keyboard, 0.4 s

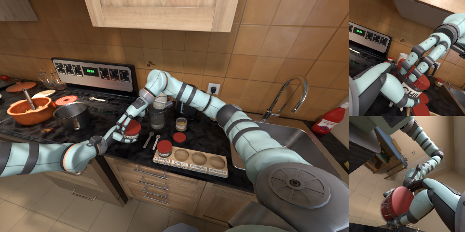R -158 331 349, -34 94 -5, -57 -25 -78, 67, tips 7 1 104, 21 80 105, 6 82 105. L -156 372 352, 88 39 29, 29 6 -96, 52, tips 12 -8 103, 18 -74 104, 3 -71 107. Base. Camera 578, 1 62 78, 100 -2 0

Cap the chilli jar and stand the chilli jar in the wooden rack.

R> x15 thumb 2 1 -1 L> x15
